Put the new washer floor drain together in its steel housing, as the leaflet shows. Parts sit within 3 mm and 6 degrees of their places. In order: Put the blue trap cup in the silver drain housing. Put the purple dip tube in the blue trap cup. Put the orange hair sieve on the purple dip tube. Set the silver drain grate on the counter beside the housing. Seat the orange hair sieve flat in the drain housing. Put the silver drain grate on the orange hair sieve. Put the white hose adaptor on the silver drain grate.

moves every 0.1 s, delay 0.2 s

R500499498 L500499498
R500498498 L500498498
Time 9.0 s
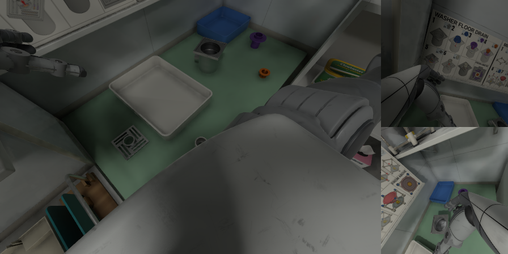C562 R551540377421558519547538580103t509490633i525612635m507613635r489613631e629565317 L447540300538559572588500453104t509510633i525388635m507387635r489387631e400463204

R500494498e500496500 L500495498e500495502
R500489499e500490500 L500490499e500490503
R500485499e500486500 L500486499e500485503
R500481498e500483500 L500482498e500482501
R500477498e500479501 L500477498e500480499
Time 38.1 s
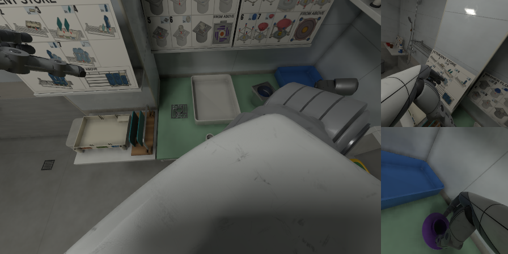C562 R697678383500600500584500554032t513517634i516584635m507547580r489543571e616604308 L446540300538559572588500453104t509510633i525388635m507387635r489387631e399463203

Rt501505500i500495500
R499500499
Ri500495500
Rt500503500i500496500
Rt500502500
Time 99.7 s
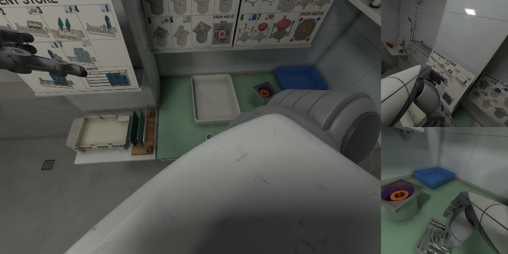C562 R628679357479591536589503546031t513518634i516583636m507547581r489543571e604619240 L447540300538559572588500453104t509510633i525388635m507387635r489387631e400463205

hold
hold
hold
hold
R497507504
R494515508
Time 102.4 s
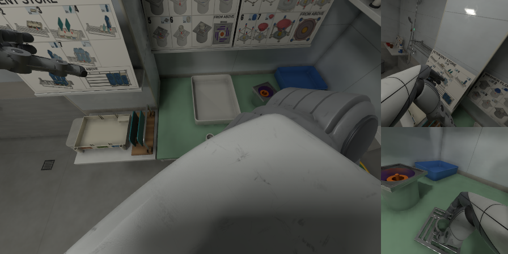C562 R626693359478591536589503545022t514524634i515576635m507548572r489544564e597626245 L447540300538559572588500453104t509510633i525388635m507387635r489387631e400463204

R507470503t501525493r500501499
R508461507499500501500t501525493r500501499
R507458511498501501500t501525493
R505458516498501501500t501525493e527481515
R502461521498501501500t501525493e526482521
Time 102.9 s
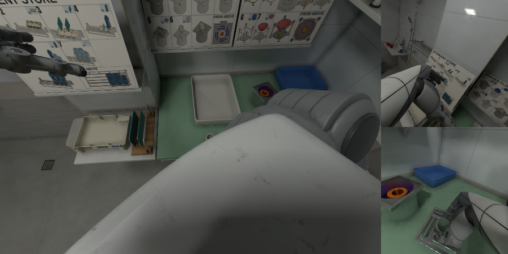C562 R629680361478591536589504545022t514524634i515576635m507548568r489546561e604620245 L447540300538559572588500453104t509510633i525388635m507387635r489387631e400463204

R498464525497500501500t501525493
R495468529497500501500t501525493i505475492
R491472534498501500500t500525493
R486478540498501500500t500525493
R483483542498501501500t500525493e504499549
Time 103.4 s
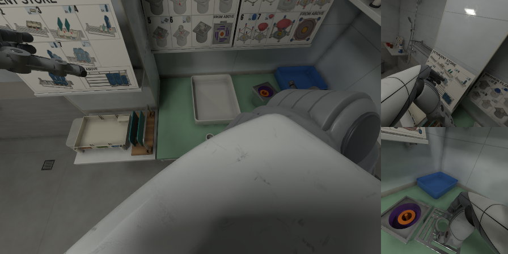C562 R629661373477592532590507544022t514524634i516576635m507549568r489546560e616612256 L447540300538559572588500453104t509510633i525388635m507387635r489387631e400463204

R483490539498500501500t501525493i502475492e501500545
R485495532499500500500t501525493e497503537
R488499522t501525493e495504526
R492500512t501525493
R496500504t501525493
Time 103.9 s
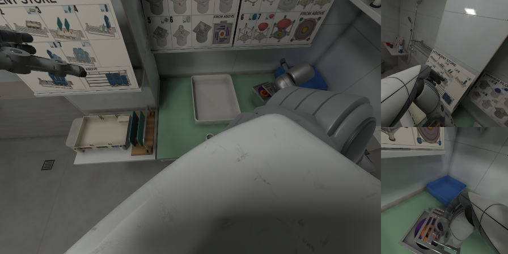C562 R621655394476593529590510542022t514524634i518576635m507548568r489546560e618613279 L447540300538559572588500453104t509510633i525388635m507387635r489387631e400463203

R499498500t501525493
Rt501525493
Rt501525493
Rt501525493
Rt501525493
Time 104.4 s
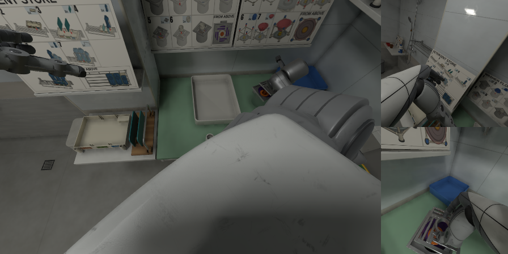C562 R619655398476593529590510542022t514524634i518576635m507548568r489546560e616613283 L447540300538559572588500453104t509510633i525388635m507387635r489387631e400463204

Rt501525493
R500498498t501525493
R500499498t501525493
R498504499500501500500t501525493
R495509501500502500500t502525493
R494512502t502525493
R496513503500501500500t502525493
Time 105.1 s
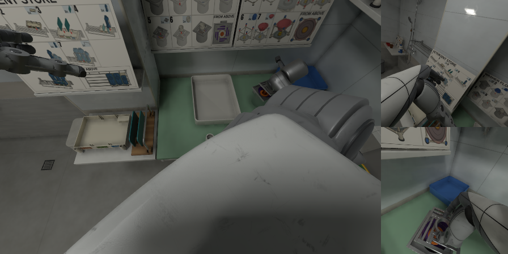C562 R619656398477593529590510542022t514524634i518576635m507548568r489546560e616614284 L447540300538559572588500453104t509510633i525388635m507387635r489387631e400463204

R498511501500501500500t502525493
R499508499t502525493
R500505498t502525493
R500504499t502525493 L500499497
R500502500t502525493
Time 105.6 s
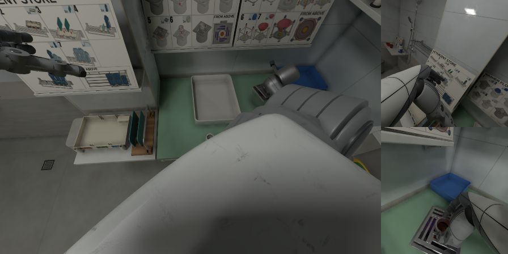C562 R617664400477593529591510540022t514524634i518576635m507548568r489546560e612618285 L447540300538559572588500453104t509510633i525388635m507387635r489387631e400463203

R501500501t502525493i502475492
R501498502t502525493
R501498501t502525493
R501500500502500499500t502526493
R501502498504500498500t502526493
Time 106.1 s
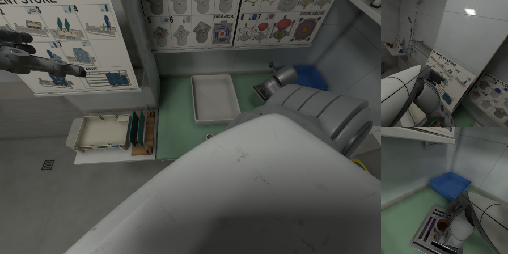C562 R617665401477593529591510540022t514523634i517575635m507548568r489546560e611618286 L447540300538559572588500453104t509510633i525388635m507387635r489387631e400463203

R500503497506500498500t502526493
R500503496506500498500t502526493i503477493e496505491
R500501497t502527493
Rt502527493
R500499498t502526493
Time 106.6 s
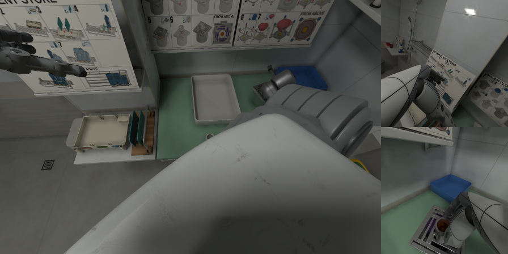C562 R617667401480591536591505541022t514523634i516575635m507548568r489546560e610621283 L447540300538559572588500453104t509510633i525388635m507387635r489387631e400463204

Rt502526493
Rt502526493
Rt502526493
R500500498t502520495i503482495
Rt501507499i501494499
Rt500499500i500501500
hold
Rt500499500
Rt500499500i499500500
R500499499t500497500i500503500
Rt499495500i500507500m500499504r500499503
Ri500508500m500499506r500498506
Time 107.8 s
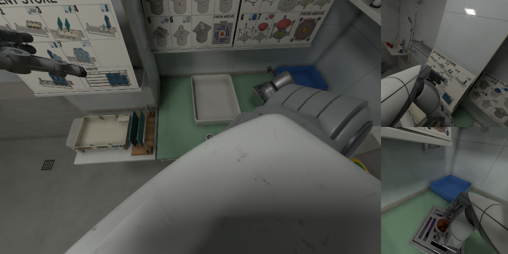C562 R617667400480591536591504540026t514521634i516577635m507548568r489546560e609621282 L447540300538559572588500453104t509510633i525388635m507387635r489387631e400463204

Rt499495500m500500506r500498508
Ri499509500m499500507r500498507
Rt499494500m499500506r500499505
Ri499509500r500500503
R500499499t499493500i499510501m500500503
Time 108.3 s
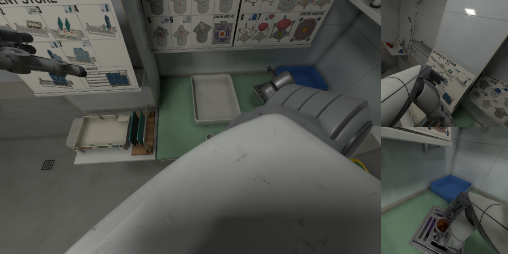C562 R617667401480591536591504541027t514520634i517580635m507548576r489543569e609621283 L447540300538559572588500453104t509510633i525388635m507387635r489387631e400463204

R500497499t498492500i499511501r500500501
R500493499t498488501i499515501
R501488499t499497500
R500483498t500501500i500501500
R498481496t501504500i501494500
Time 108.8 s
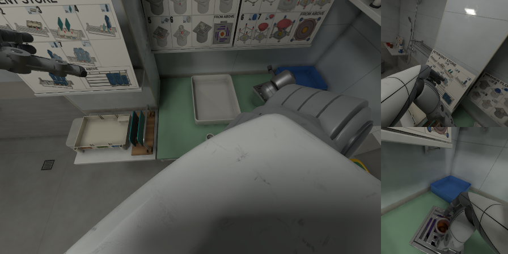C562 R617665401480591536591504540043t512511634i516592636m507547580r489543571e610621283 L447540300538559572588500453104t509510633i525388635m507387635r489387631e400463204

R492484488i501493500
R483490480500499500500e502500484
R473497471501496500500i500498500e500502474
R466501465501493500500e497503467
R460505461501489501500e495503463
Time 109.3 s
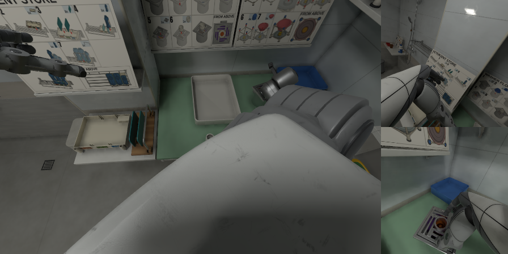C562 R612658395480591536591504542037t513514634i516588636m507547580r489543571e611619279 L447540300538559572588500453104t509510633i525388635m507387635r489387631e400463203

R456507459501487502500e494501460
R454509458501485502500e494499459
R453511458501484501500e493497460
R452512458501483501500
R453512458501482502500
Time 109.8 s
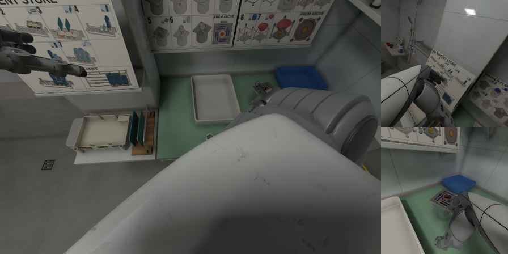C562 R589662374472590533580503560037t513514634i516587636m507547580r489543571e609621258 L447540300538559572588500453104t509510633i525388635m507387635r489387631e400463204

R453513459501482502500e494492466
R452513459501483502500
R452514459501484502500
R452515460501485502500e488495473
R454515462500486502500e496492481
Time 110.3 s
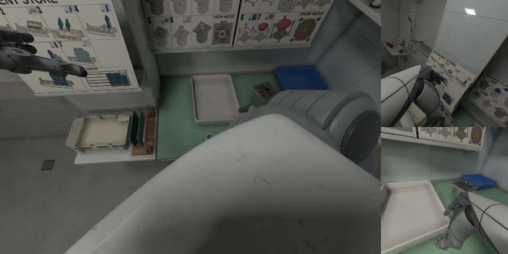C562 R563669352462589524558502582037t513514634i516587636m507547580r489543571e603619239 L447540300538559572588500453104t509510633i525388635m507387635r489387631e400463205

R456515464500489502500e502492489
R462514469500493502500e501495493
R468512475500495502500e498499495
R477509482e501500500
R486507488e505500505
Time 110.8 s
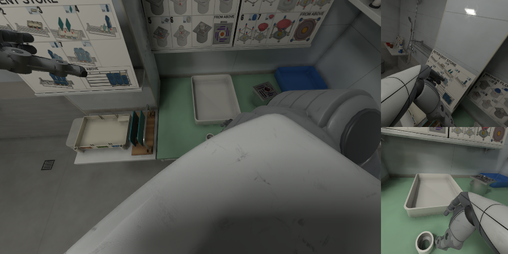C562 R540677333457588518541502591037t513514634i516587636m507547580r489543571e599616229 L447540300538559572588500453104t509510633i525388635m507387635r489387631e400463205

R493504494e505499505
hold
hold
hold
hold
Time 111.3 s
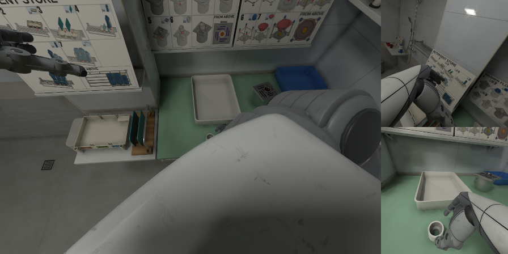C562 R535679329455588517540503592037t513514634i516587636m507547580r489543571e600616230 L447540300538559572588500453104t509510633i525388635m507387635r489387631e400463204

hold
hold
R501500500
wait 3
R495507500
R490514502e495509509
R489517503e500509515
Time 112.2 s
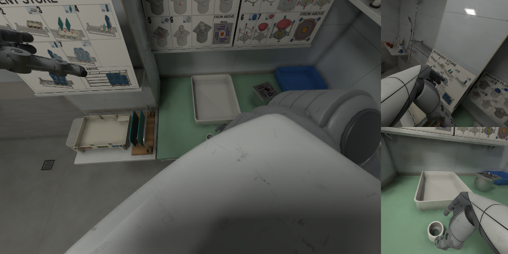C562 R535680329455588517540503592037t513514634i516587636m507547580r489543571e600616230 L447540300538559572588500453104t509510633i525388635m507387635r489387631e400463204

R492517502t500499500i500498500e498508512
R495513501t500502500i500495500
R499508500
Ri500495500
Rt500502500i500495500
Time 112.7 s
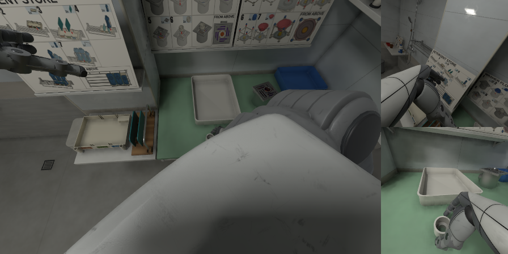C562 R530688331455588517540503592035t513515634i516584636m507547580r489543571e598621234 L447540300538559572588500453104t509510633i525388635m507387635r489387631e400463204

R500500499t501503500i500494500
Ri500494500
Rt501504500i500494500
Rt500501500i500498500
Rt500507499i500494498m500500499r500500499
Rt501512498i501488497m500500496r500500497
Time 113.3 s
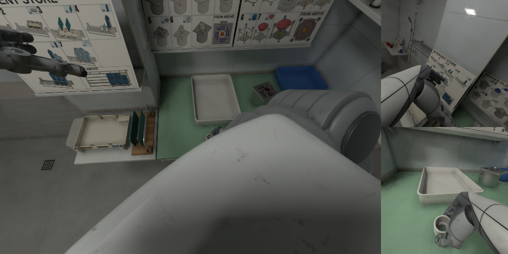C562 R530689331455588517540503592028t513518634i516577636m507547580r489543571e597621234 L447540300538559572588500453104t509510633i525388635m507387635r489387631e400463204

Rt501515497i502486496
Rt501514498m500500497r500500497
R501498499t501515498i502485497m500500497r500500497
R501493500t501515498m500500497r500500497
R503488502t501515498m500500497r500500497
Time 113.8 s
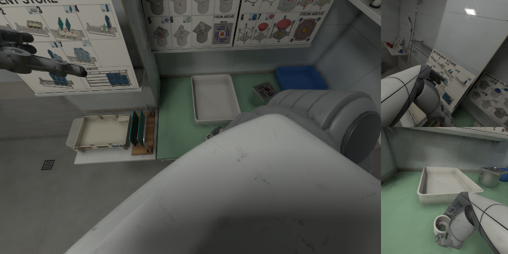C562 R530689331455588517540503592026t513519634i517576635m507547576r489543568e597621234 L447540300538559572588500453104t509510633i525388635m507387635r489387631e400463205

R509482506500502499500t501515498m500500497r500501497
R515477510499504499500t501515498m500500497r500501497
R524474517498507499500t501515498m500500497r500501497e516494513
R532473524498511499500t501515497m500500497r500501498e516495517
R538474529498515498500t501515497m500501497r500501498e512499519
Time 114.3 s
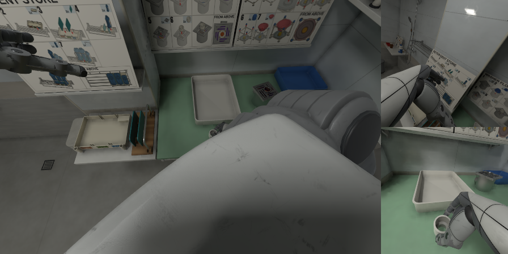C562 R535680334457588517544504590026t513519634i517575635m507548571r489544563e601619236 L447540300538559572588500453104t509510633i525388635m507387635r489387631e400463205

R541475531497518497500t501515497r500501499e507503521
R543477533496520497500t501515498r500502499e503507525
R543479534496521497500t501515498e500511529
R543480534496522496500t501515498e498513534
R544481534495524496500t501515498e496514539
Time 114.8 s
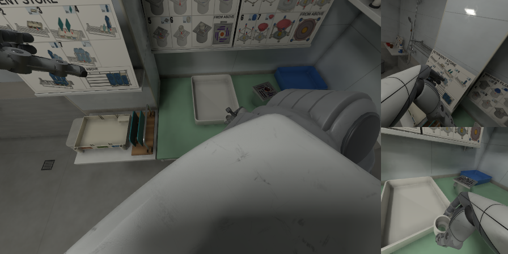C562 R557667351466591524569507572027t513519634i517576635m507549568r489546560e607619246 L447540300538559572588500453104t509510633i525388635m507387635r489387631e400463205

R545482535495524496500t501515498e494513543
R545484535495524496500t501515498e494512546
R545484536496523496500t501515497e495508549
R545485535496522495500t501515497e495504549
R546486535496521496500t501515497e496500549
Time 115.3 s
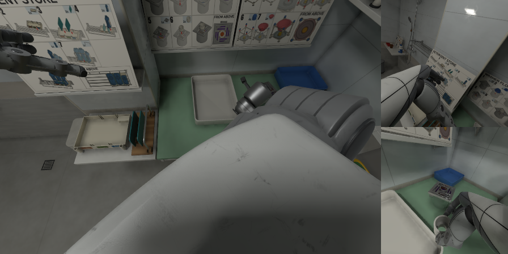C562 R581658370481595527593508536027t513519634i517576635m507549568r489547560e605625267 L447540300538559572588500453104t509510633i525388635m507387635r489387631e400463204

R546486536496519496500t501515498e498496548
R544487534497516497500t501515498e500492545
R541489532498513497500t501515498e501490539
R535492527499508498500t501515498e503489530
R529493522500504498500t501515497e504489522
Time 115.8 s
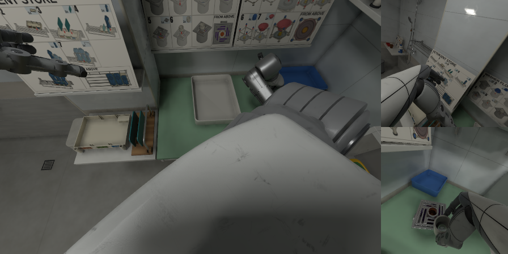C562 R606652390494597524600505503026t513519634i517576635m507549568r489547560e604624291 L447540300538559572588500453104t509510633i525388635m507387635r489387631e400463204

R521496515t501515497e504492514
R514498509t501515497
R507499504t501515498
Rt501515498
Rt501515498
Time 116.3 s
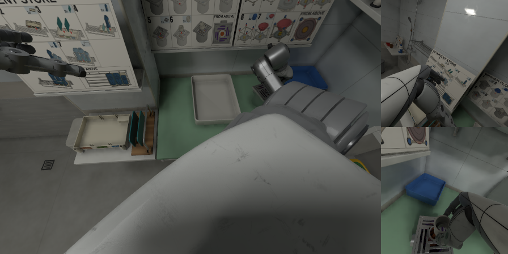C562 R618650399497597523600503498026t513519634i517576635m507549568r489547560e606619302 L447539299538559572588500453104t509510633i525388635m507387635r489387631e400463203

Rt501515498
Rt501515498
Rt501515497
Rt501515497
Rt501515497
Rt501515498
Rt501515498
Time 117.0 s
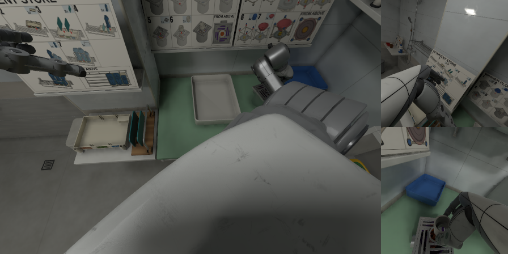C562 R618650399498597523600503498026t513519634i517576635m507549568r489547560e606619302 L447539299538559572588500453104t509510633i525388635m507387635r489387631e400463203

Rt501515498
R499498498t501515498
Rt501515498
Rt501515497
Rt501515497
Rt501515497
R500503500t501515498
R500511502500500499500t501515498
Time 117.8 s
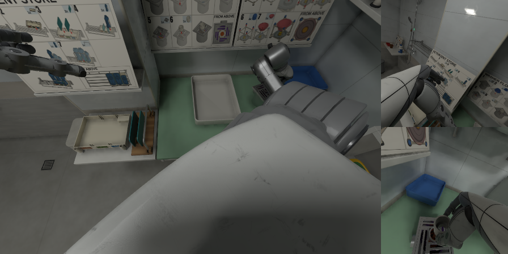C562 R618650399498597523600503498026t513519634i517576635m507549568r489547560e606619302 L447539299538559572588500453104t509510633i525388635m507387635r489387631e400463203

R500515503t501515498
R499514501t501515498
R499511500t501515498
R500507498500500500500t501515497
R500503499t501515497
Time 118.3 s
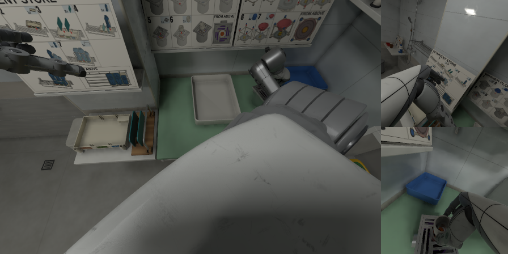C562 R618656401499597523600502498027t513519634i517576635m507549568r489547560e604620302 L447539299538559572588500453104t509510633i525388635m507387635r489387631e400463203

R500501502t501515497
R500500503501500500500t501515498
R500501501503500500500t501515498
R500502497507500500500t501515498
R500504493511500499500t501515498
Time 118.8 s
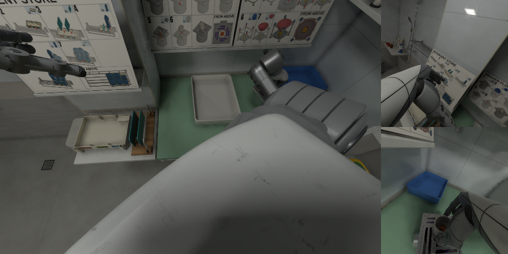C562 R618659402499597523600502498026t513519634i517576635m507549568r489547560e603621303 L447539299538559572588500453104t509510633i525388635m507387635r489387631e400463203

R500505491514500499500t501515498e501507473
R500507490516500500500t501515498
R500506491512500500500t501516497
R500503495506500500500t501515497
Rt501515497
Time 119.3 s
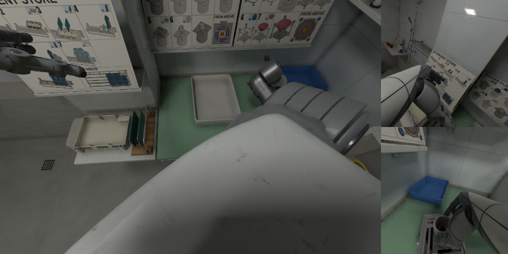C562 R618661400499591542600502498027t513519634i517575635m507549568r489547560e603625292 L447540299538559572588500453104t509510633i525388635m507387635r489387631e400463204

Rt501515498
Rt501515498
Rt501515498
Rt501515498
Rt501508499i501493499
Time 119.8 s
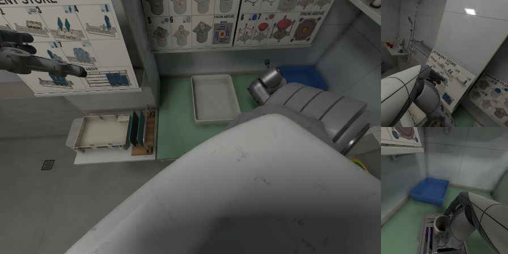C562 R618662400499588547600502498026t513519634i517576635m507549568r489547560e603626289 L447540300538559572588500453104t509510633i525388635m507387635r489387631e400463204

Rt500500499i500500501
Rt500499500i500501500
hold
Rt500499500i500500499
Rt500499500i500501500
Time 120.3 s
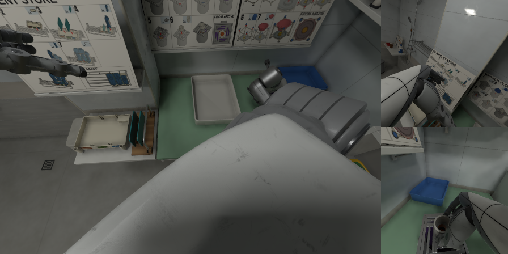C562 R618662400499588547600502498029t513518634i517577636m507549568r489547560e603626289 L447540300538559572588500453104t509510633i525388635m507387635r489387631e400463204

Rt499495500i500505500m500500501
Rt499493500i500511500m500499506r500498505
Rt499495500m500498508
Rt500499500i500506500m500498508r500499506
Rt500502500m500500506r500499506
Ri499500500r500499505
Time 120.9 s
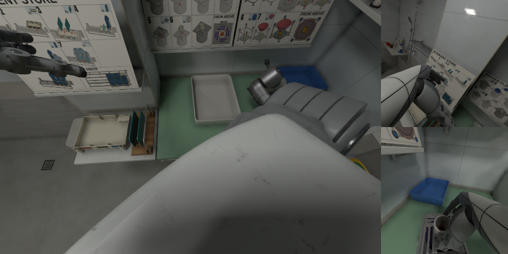C562 R618662400499588547600502498039t512511634i517587636m507547573r489545564e602626289 L447540300538559572588500453104t509510633i525388635m507387635r489387631e400463204

Rm500501503r500498504
R500497499r500499502
R499494499
R499490498
R500485498t499497500i500503500
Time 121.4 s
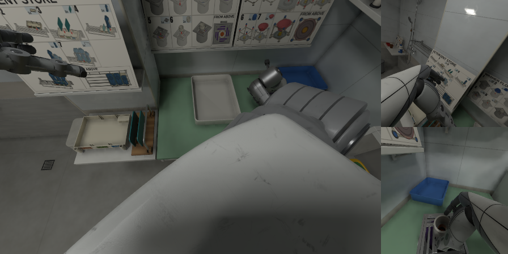C562 R618662400499588547600502498038t512513634i516588636m507547580r489543571e602626289 L447540300538559572588500453104t509510633i525388635m507387635r489387631e400463204

R501479499
R499478497t500498500
R496483492e505496498
R493486484e505498490
R490487474e503501481
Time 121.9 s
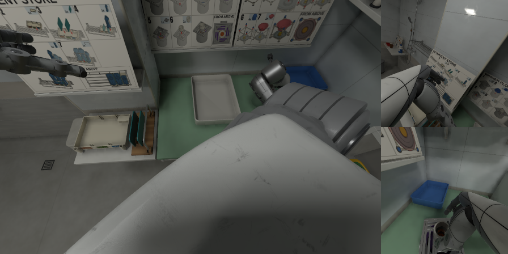C562 R618654399499588547600502498042t512511634i516591636m507547580r489543571e604625289 L447540300538559572588500453104t509510633i525388635m507387635r489387631e400463204

R487486464e502502473
R486485456e502502467
R487486456e501501466
R489489461e500500469
R492492469
